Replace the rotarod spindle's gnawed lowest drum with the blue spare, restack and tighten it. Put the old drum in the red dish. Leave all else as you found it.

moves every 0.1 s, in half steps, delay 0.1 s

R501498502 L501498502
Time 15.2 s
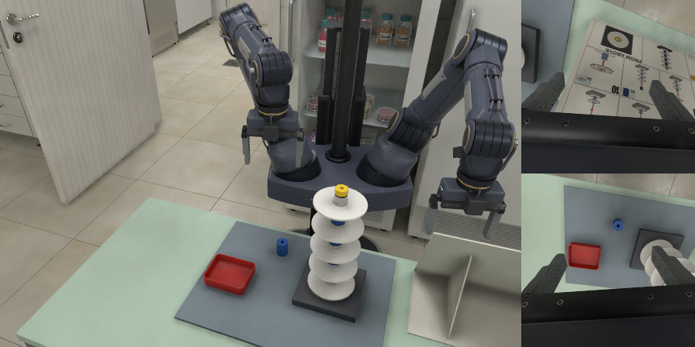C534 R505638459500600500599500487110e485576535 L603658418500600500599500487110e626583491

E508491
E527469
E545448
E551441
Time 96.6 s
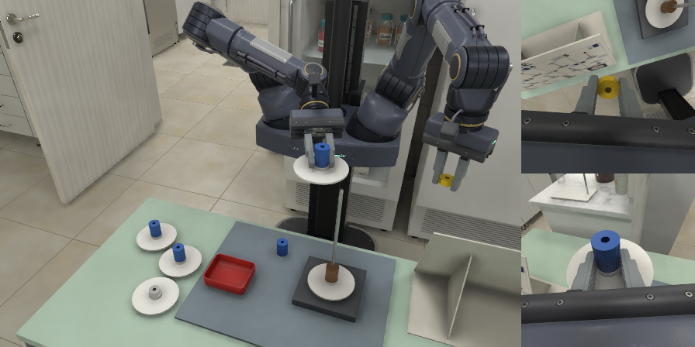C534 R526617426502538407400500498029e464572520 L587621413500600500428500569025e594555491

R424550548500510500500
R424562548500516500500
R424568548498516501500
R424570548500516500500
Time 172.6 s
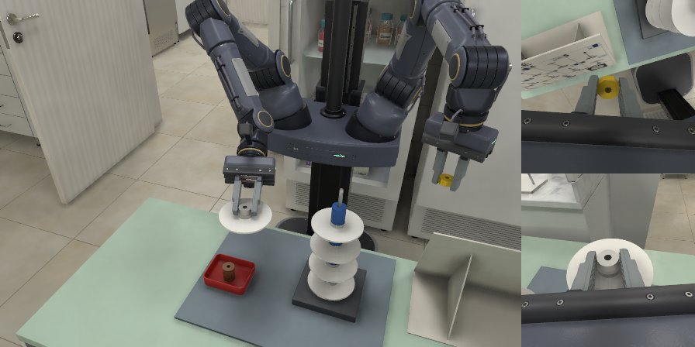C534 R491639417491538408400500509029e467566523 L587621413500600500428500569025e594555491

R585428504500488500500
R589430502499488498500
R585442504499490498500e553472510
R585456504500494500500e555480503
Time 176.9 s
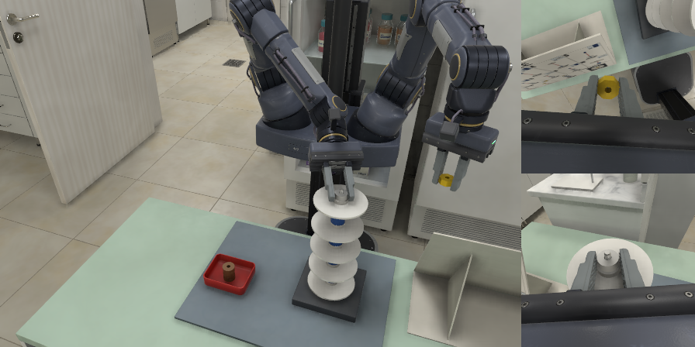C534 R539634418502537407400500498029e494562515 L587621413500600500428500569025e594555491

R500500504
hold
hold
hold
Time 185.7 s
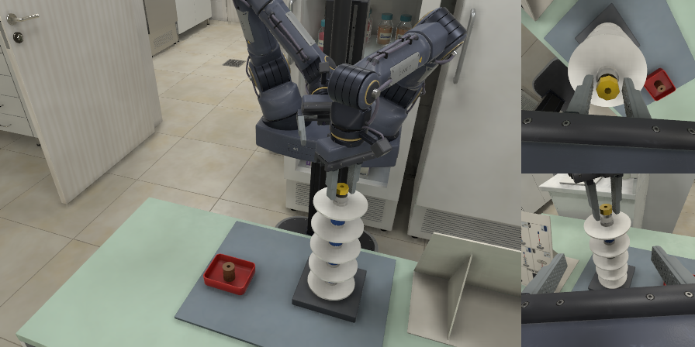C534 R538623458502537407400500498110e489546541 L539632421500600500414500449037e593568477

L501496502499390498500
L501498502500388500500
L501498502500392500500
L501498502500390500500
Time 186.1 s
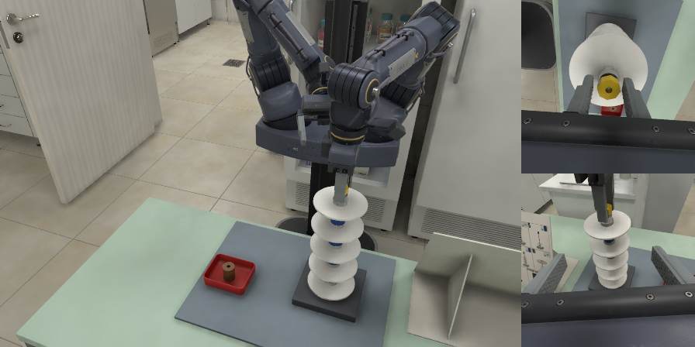C534 R538623458502538407400500498110e489546541 L539632421500600500478500402037e590566480

L499498503500392500500
L501498504500390500500
L501496502500390500500
L501496502500392500500
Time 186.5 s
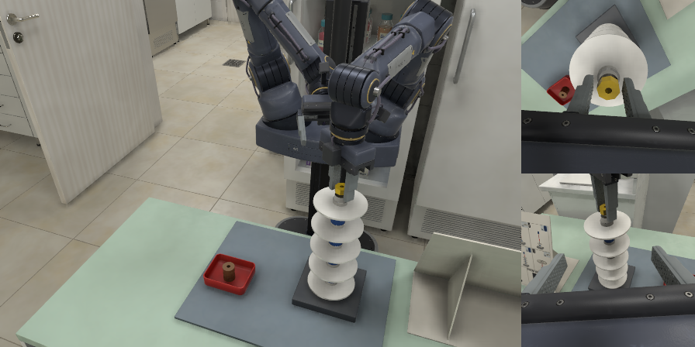C534 R538623458502538407400500498110e489546541 L539632421500600500557500418037e587564482

L499498503500392500500
L501498502500390500500
L501498502500390500500
L501498502500390500500
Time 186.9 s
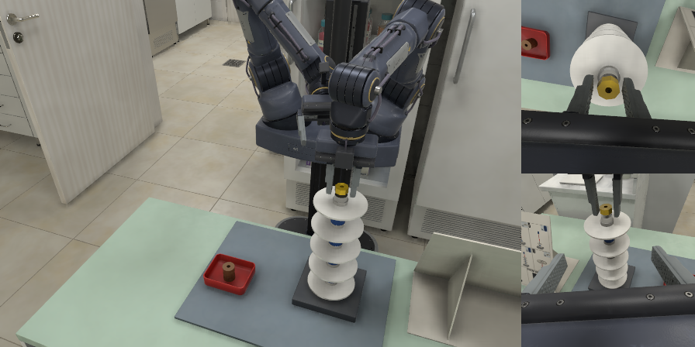C534 R538623458502538407400500498110e489546541 L539631421500600500599500485037e584562485

L500498504500390500500
L500498504500388500500e487500505
L501498502500392500500
L501498502500390500500
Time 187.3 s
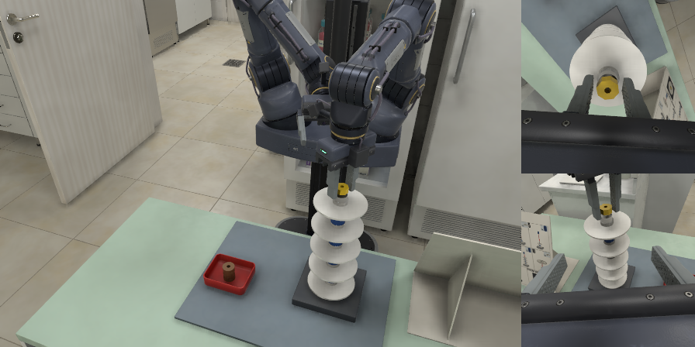C534 R538623458502538407400500498110e489547541 L539631421500600500578500562037e580562487

L499496503500392500500
L501498502500390500500
L501498502500392500500
L501498502500392500500
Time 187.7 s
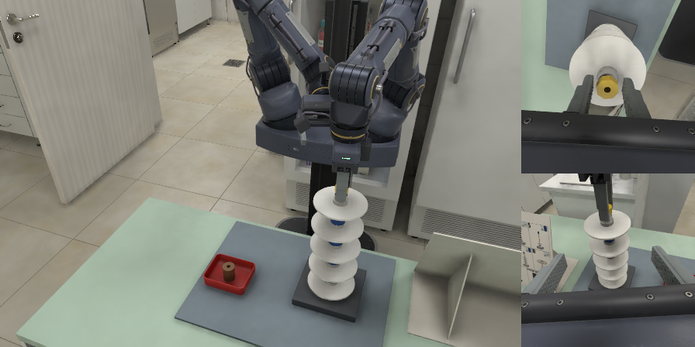C534 R538623458502537407400500498110e489547541 L539631421500600500508500600037e576561489

L501496502500394500500
L501498502500418500500
L501498502500444500463
L501498502500472500500
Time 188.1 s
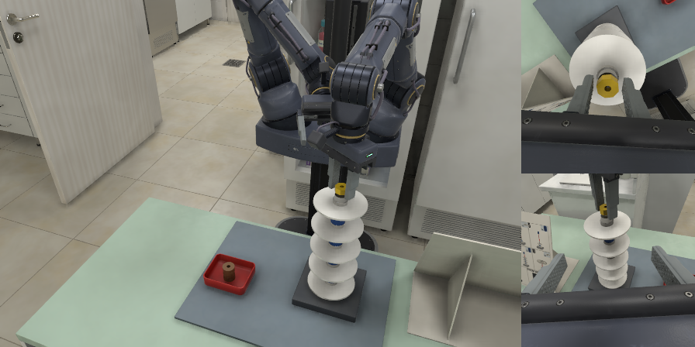C534 R538623458502537407400500498110e489547541 L539631421499600500439499579037e573561491

hold
hold
hold
hold
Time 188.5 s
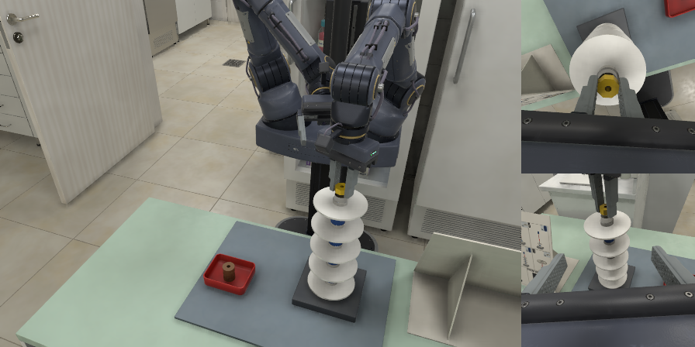C534 R538623458502538407400500498110e489547541 L539631421499600500429499571025e572561491

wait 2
L501498504500544500500
L501498504500590500500
L501498504500608500500
L500498504500610500500
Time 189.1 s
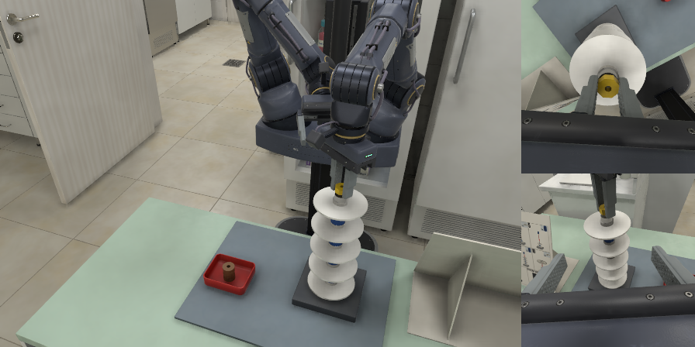C534 R538623458502538407400500498110e489547541 L539631421500600500455500589025e574561491

L500498504500610500500
L500500504500610500500
L501500504500610500500
L501500504500610500500
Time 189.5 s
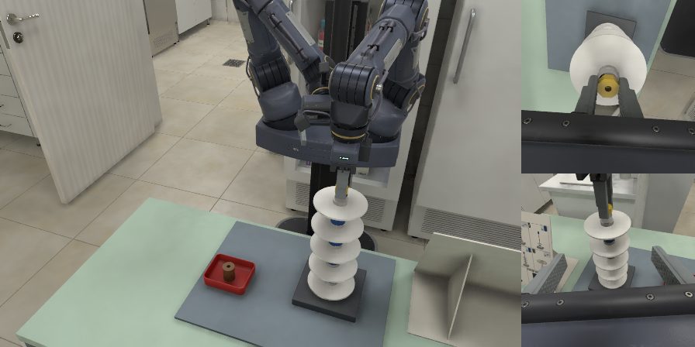C534 R538623458502538407400500498110e489547541 L539631421500600500535500594025e578561488

L501500504500612500500
L501500504501610502500
L500500504501612502500
L500500504500610500500
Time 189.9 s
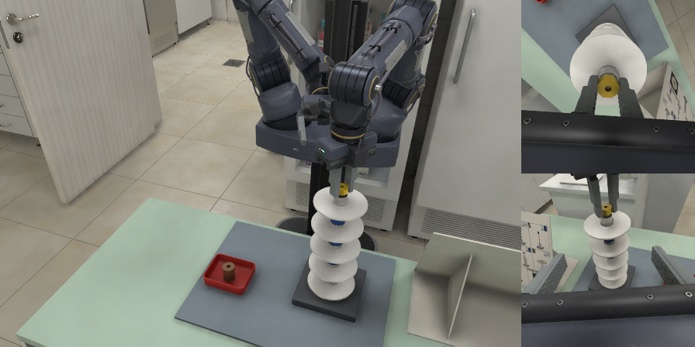C534 R538623458502538407400500498110e489547541 L539631421500600500592500538025e581562486

L500500504500608500500
L501500504500608500500
L501500504502612499500
L501500504502608499500
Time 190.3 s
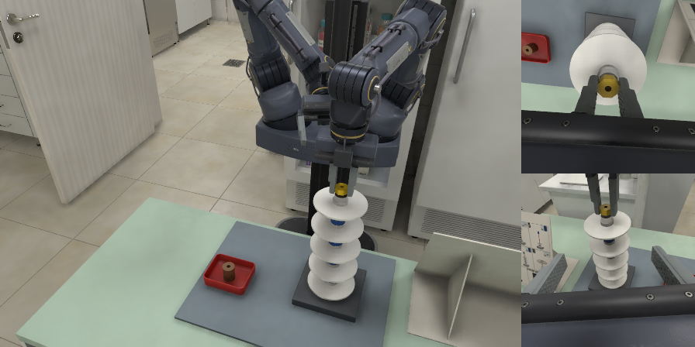C534 R538623458502538407400500498110e489547541 L539631421500600500591500458025e585563484

L501500504500608500500
L500500504500608500500
L501500504502610499500
L501500504502612499500
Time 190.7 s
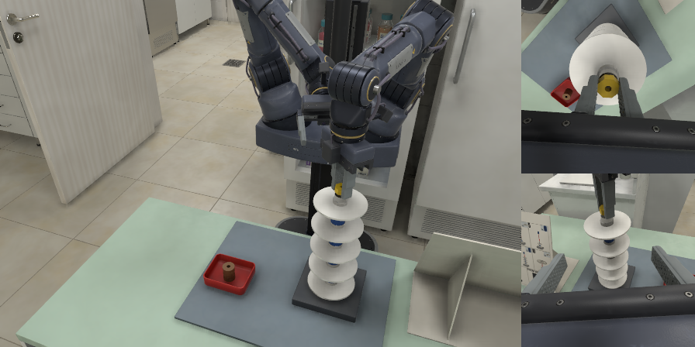C534 R538623458502538407400500498110e489547541 L539631421500600499533499405025e588564482

L501500504500610500500
L501500504502608499500
L501500504502610499500
L500500504500610500500
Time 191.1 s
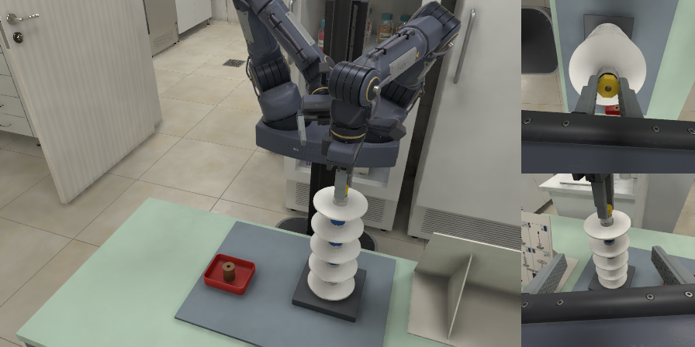C534 R538623458502538407400500498110e489547541 L539631421500600499453499412025e591566479

L500500504500610500500
L501500504500604500500
L501500504500582500500
L501500504500556500512
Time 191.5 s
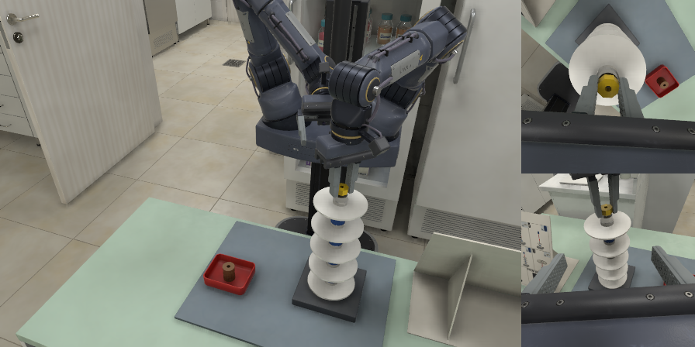C534 R538623458502538407400500498110e489547541 L539631421500600500404499473025e594568477

L501498504500530500500
hold
L501498502500502500500
hold
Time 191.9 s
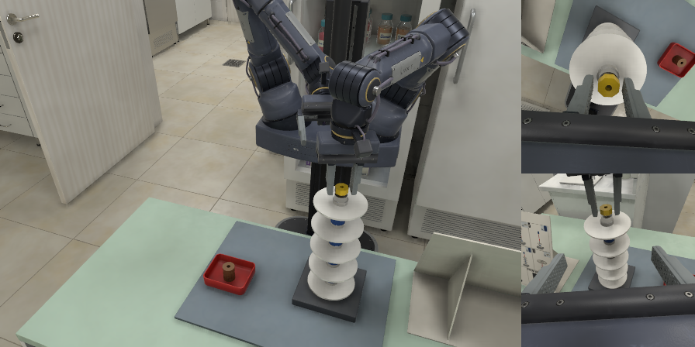C534 R538623458502537407400500498110e489547541 L539631421500600500400500500037e595569477

L498500501
hold
hold
hold
L501498504500454500500
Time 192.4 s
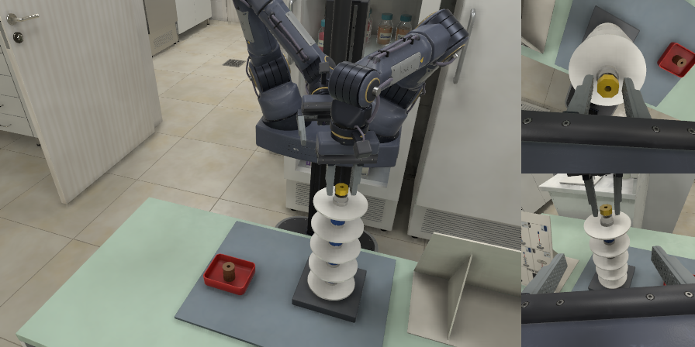C534 R538623458502538407400500498110e489547541 L539631421500600500400500500037e595569476

L501498502500408500500e493496503
L499498503499392498500
L499498503500392500500
L499496503500390500500
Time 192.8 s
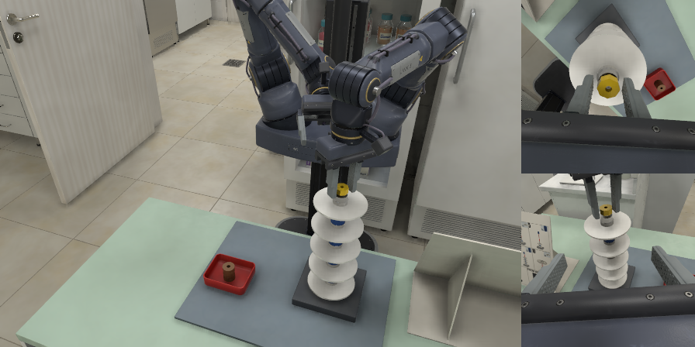C534 R538623458502538407400500498110e489546541 L539631421500600500414500449037e593568477

L501498504500390500500
L501498502500392500500
L501498502500388500500
L501498502500392500500
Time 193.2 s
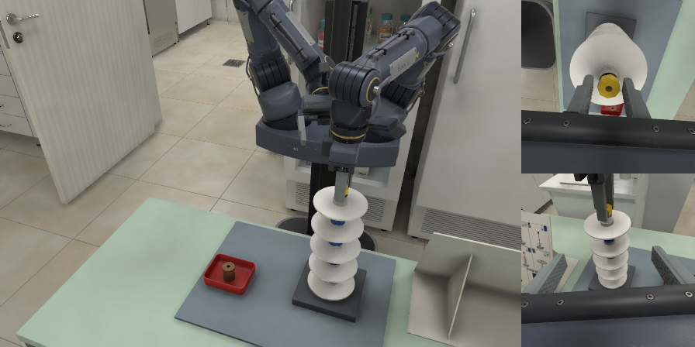C534 R538623458502538407400500498110e489546541 L539631421500600500479500402037e590566480

L501498504500390500500
L501498502500392500500
L499498503500392500500
L499498503500390500500
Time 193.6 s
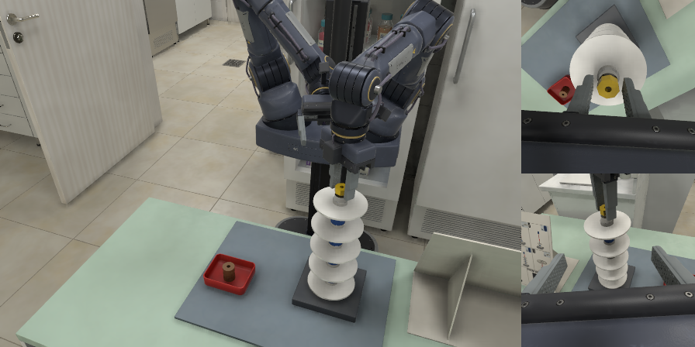C534 R538623458502538407400500498110e489546541 L539631421500600500556500417037e587564482

L499498503500388500500
L501498502500390500500
L501500502500390500500
L501500504500390500500
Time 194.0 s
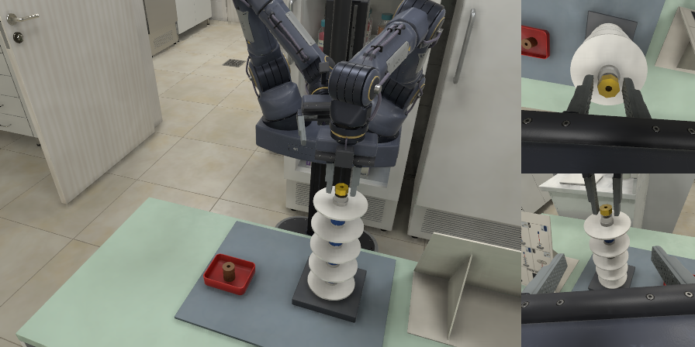C534 R538623458502538407400500498110e489546541 L539631421500600500599500485037e584562485

L501498504500390500500
L501498502500392500500
L501498502500390500500
L499498503500390500500
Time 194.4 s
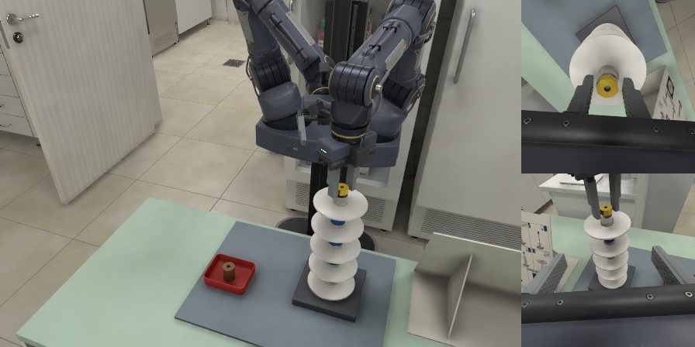C534 R538623458502537407400500498110e489546541 L539631421500600500578500562037e580561487

L501498502500390500500
L501498502500390500500
L501498502500392500500e487500505
L501498502500392500500
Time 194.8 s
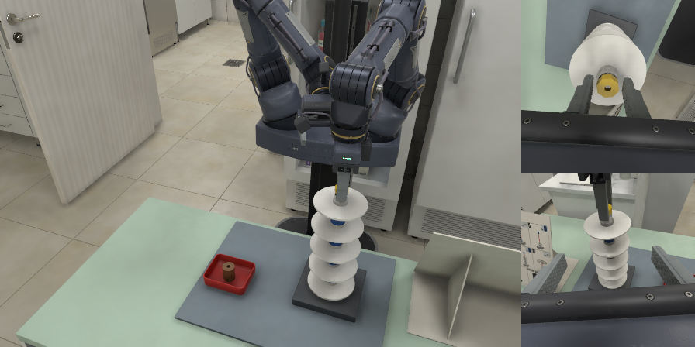C534 R538623458502538407400500498110e489546541 L539631421500600500507500600037e576561489

L501498502500394500500
L499498503500418500500
L501500502499444498463
L501498502499472498500
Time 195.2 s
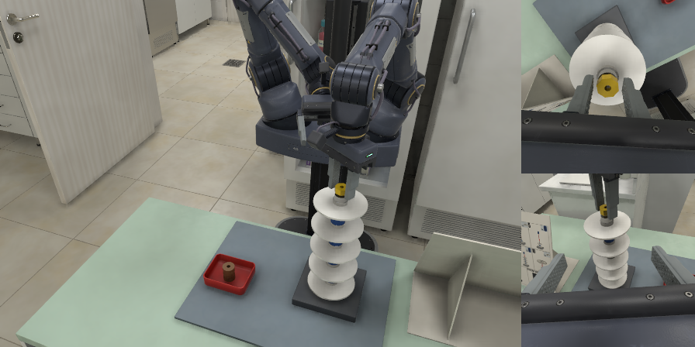C534 R538623458502538407400500498110e489546541 L539631421499600501439499579037e573561491

L501498504500488500500
hold
hold
hold
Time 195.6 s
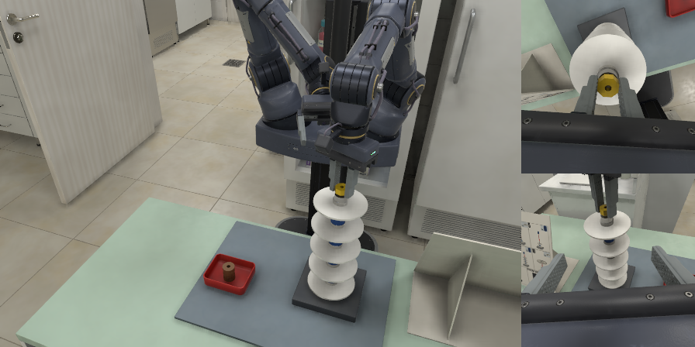C534 R538623458502538407400500498110e489546541 L539631421500600500429500570025e572561491

hold
hold
L499498503500546500500
L499498503500592500500
L499498503500610500500
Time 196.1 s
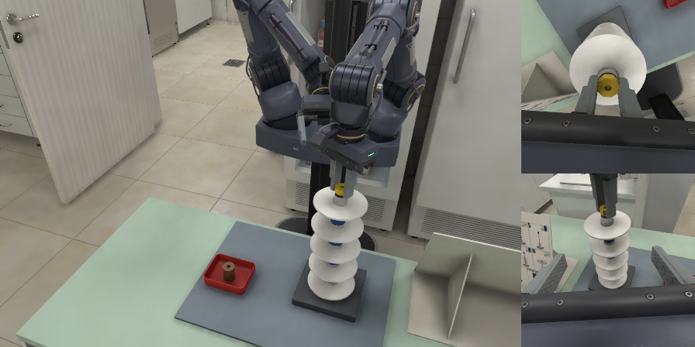C534 R538623458502537407400500498110e489546541 L539631421500600500447500585025e572561491

L499498503501610502500
L500498504501610502500
L500498504501610502500
L500498504501608502500
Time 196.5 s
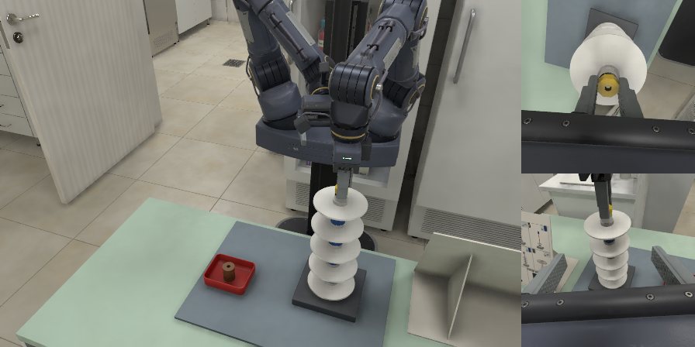C534 R538623458502538407400500498110e489546541 L539631421500600500526500597025e577561489

L500498504501608502500
L500498504501612502500
L500498504501610502500
L500498504500608500500
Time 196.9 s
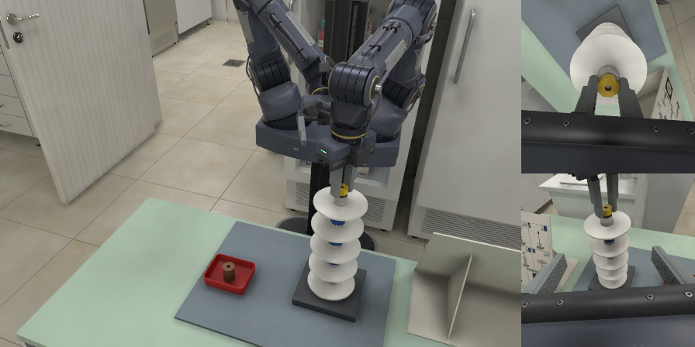C534 R538623458502538407400500498110e489546541 L539631421500600500588500547025e581561487

L500498504502608499500
L500498504502610499500
L500498504502610499500
L501498504502610499500
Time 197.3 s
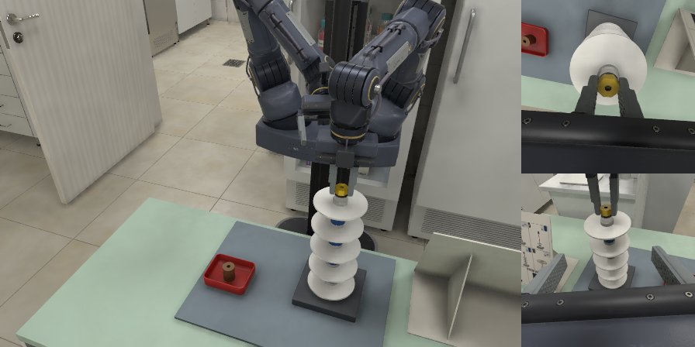C534 R538623458502538407400500498110e489546541 L539631421500600500595500469025e584562484

L501498504502612499500
L501498504502608499500
L501498504500610500500
L501498504500608500500
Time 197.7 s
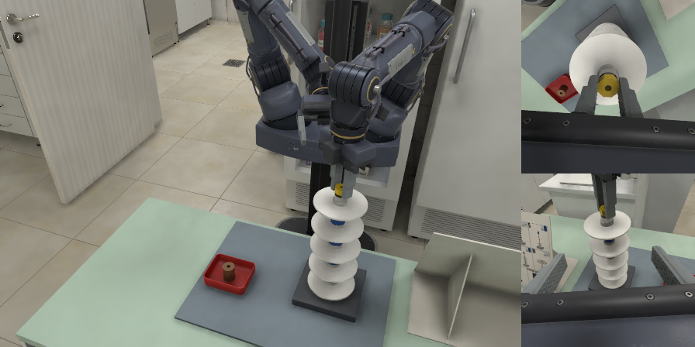C534 R538623458502538407400500498110e489546541 L539631421500600500541500409025e588564482

L501498504500610500500
L501498504500610500500
L501498504500610500500
L501498504500608500500
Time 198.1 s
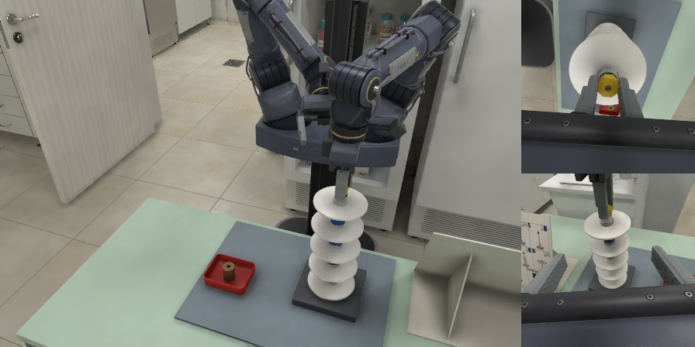C534 R538623458502538407400500498110e489546541 L539631421500600500462500408025e591566480

L501498504500610500500
L501498502500610500500
L501498502500604500500
L501498502500584500500
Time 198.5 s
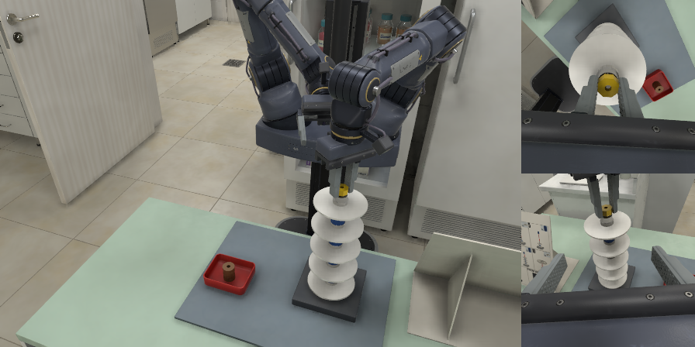C534 R538623458502537407400500498110e489546541 L539631421500600500406500465025e593568478

L501498502500554500512
L501498502500528500500e503510492
L501498502500510500500
hold
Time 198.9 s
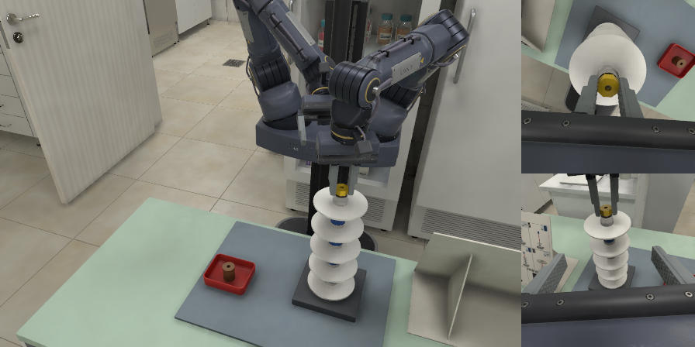C534 R538623458502538407400500498110e489546541 L539631421500600500400500499029e595569476

hold
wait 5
L500500504
hold
L499498503
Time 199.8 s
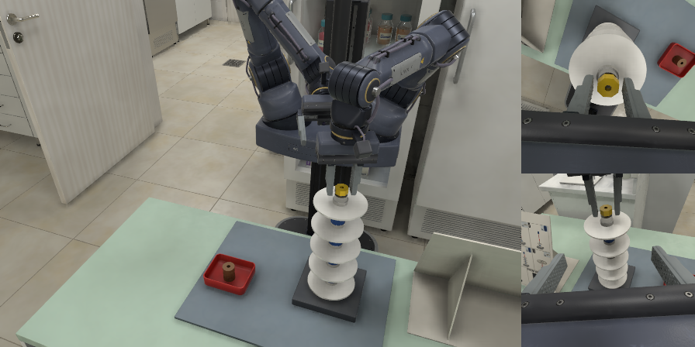C534 R538623458502538407400500498110e489546541 L539631421500600500400500499037e595570476

hold
hold
L501498502500456500500
L501498502500410500500
L500498504500392500500
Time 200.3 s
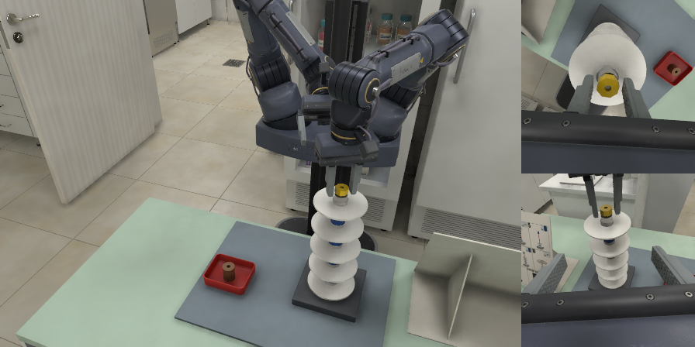C534 R538623458502538407400500498110e489546541 L539631421500600500403500477037e594569476

L500498504499392498500
L501498502499390498500
L501498502500390500500
L501498502500392500500
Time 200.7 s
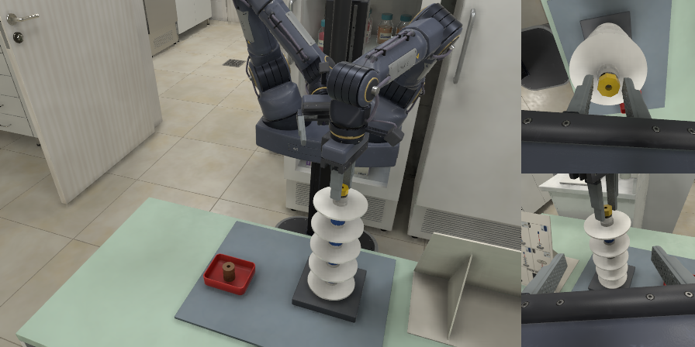C534 R538623458502537407400500498110e489546541 L539631421500600500450500413037e592567479

L501498502500390500500
L499498503500390500500
L499498503500392500500
L501498502500392500500
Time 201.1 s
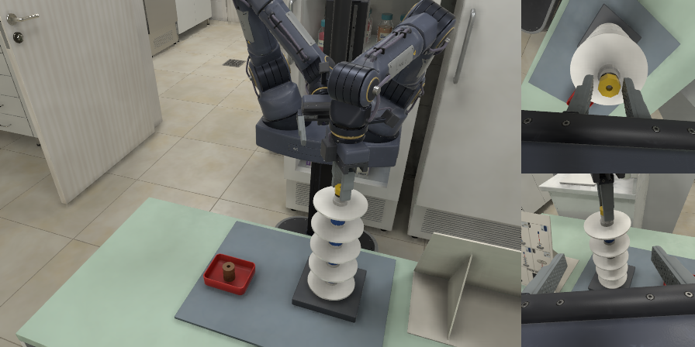C534 R538623458502538407400500498110e489546541 L539631421500600500529500404037e589565481

L501498502500390500500
L501500504499392498500
L499500503499390498500
L501498502500390500500
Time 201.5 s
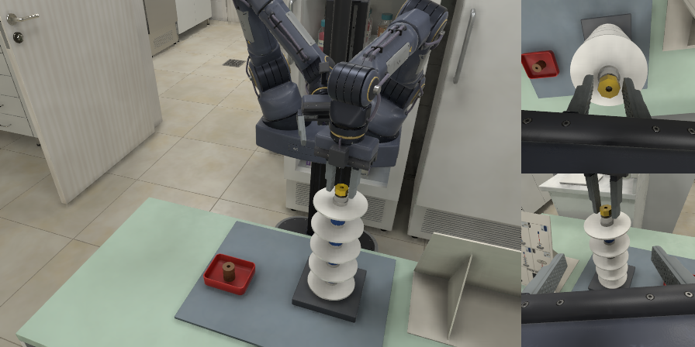C534 R538623458502538407400500498110e489546541 L539631421501600500589500455037e585563484

L501498502500388500500
L501498502500392500500e490498506
L499500503500392500500
L501498502500392500500
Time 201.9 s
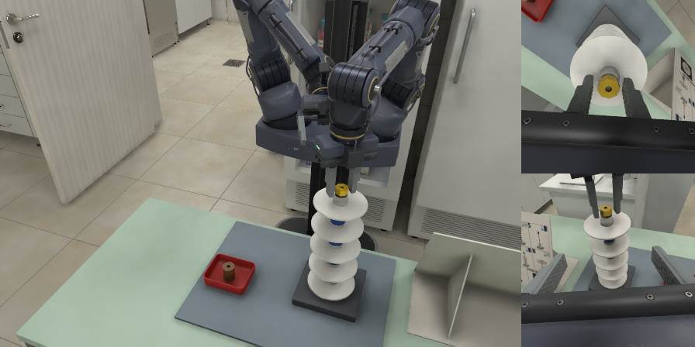C534 R538623458502537407400500498110e489546541 L539631421500600500593500536037e582562485

L500498504500390500500
L501498504498392501500
L501498502498390501500
L501498502500392500500
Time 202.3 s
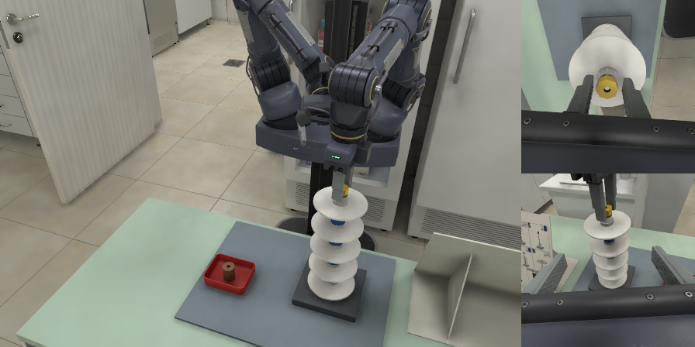C534 R538623458502538407400500498110e489546540 L539631421500600500538500592037e578561488

L501498502500390500500
L499498503500390500500
L501498502500396500500
L501500502500420500500
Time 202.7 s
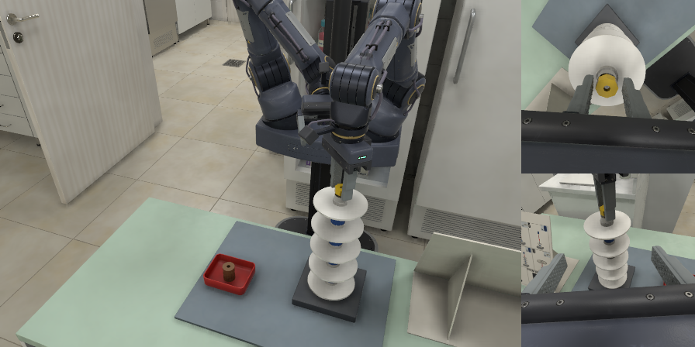C534 R538623458502538407400500498110e489546540 L539631421500600500459499591037e574561490

L501500502500444500463
L501498502500470500500
hold
L501498502
